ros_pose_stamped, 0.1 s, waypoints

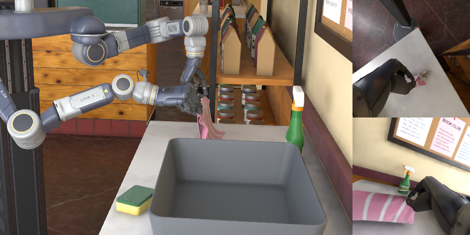R 561 296 138, 27 63 -72, 72 36 59, 0, tips 16 40 124, 16 54 125, 7 45 64, -10 43 57, -22 42 51. L 406 465 138, 38 47 -79, 48 63 61, 0, tips 16 -41 123, 16 -55 124, 7 -45 63, -10 -43 56, -22 -42 51. Camera 1687 -746 585, -73 62 -29, 64 76 2
right_pose: {position: {x: 0.5606, y: 0.2955, z: 0.1385}, orientation: {x: -0.424, y: -0.825, z: -0.372, w: 0.025}}
right_gripper: {position: 0.0000}
right_thumb: {thumb_x: 0.0161, thumb_y: 0.0403, thumb_z: 0.1237}
right_index: {index_x: 0.0165, index_y: 0.0542, index_z: 0.1246}
right_middle: {middle_x: 0.0066, middle_y: 0.0447, middle_z: 0.0636}
right_ring: {ring_x: -0.0097, ring_y: 0.0428, ring_z: 0.0565}
right_little: {little_x: -0.0219, little_y: 0.0418, little_z: 0.0511}
left_pose: {position: {x: 0.4059, y: 0.4653, z: 0.1377}, orientation: {x: 0.305, y: 0.897, z: 0.300, w: 0.111}}
left_gripper: {position: 0.0000}
left_thumb: {thumb_x: 0.0155, thumb_y: -0.0415, thumb_z: 0.1229}
left_index: {index_x: 0.0164, index_y: -0.0545, index_z: 0.1240}
left_middle: {middle_x: 0.0069, middle_y: -0.0445, middle_z: 0.0630}
left_ring: {ring_x: -0.0100, ring_y: -0.0432, ring_z: 0.0556}
left_little: {little_x: -0.0218, little_y: -0.0419, little_z: 0.0507}

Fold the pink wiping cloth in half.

right_pose: {position: {x: 0.5394, y: 0.2826, z: 0.1248}, orientation: {x: -0.434, y: -0.833, z: -0.342, w: 0.034}}
right_thumb: {thumb_x: 0.0161, thumb_y: 0.0501, thumb_z: 0.1206}
right_index: {index_x: 0.0176, index_y: 0.0452, index_z: 0.1216}
right_middle: {middle_x: 0.0065, middle_y: 0.0445, middle_z: 0.0633}
right_ring: {ring_x: -0.0107, ring_y: 0.0426, ring_z: 0.0557}
right_little: {little_x: -0.0214, little_y: 0.0411, little_z: 0.0514}
left_pose: {position: {x: 0.3845, y: 0.4524, z: 0.1247}, orientation: {x: 0.304, y: 0.896, z: 0.304, w: 0.113}}
left_thumb: {thumb_x: 0.0167, thumb_y: -0.0537, thumb_z: 0.1182}
left_index: {index_x: 0.0185, index_y: -0.0430, index_z: 0.1193}
left_middle: {middle_x: 0.0069, middle_y: -0.0447, middle_z: 0.0636}
left_ring: {ring_x: -0.0102, ring_y: -0.0431, ring_z: 0.0558}
left_little: {little_x: -0.0214, little_y: -0.0417, little_z: 0.0514}
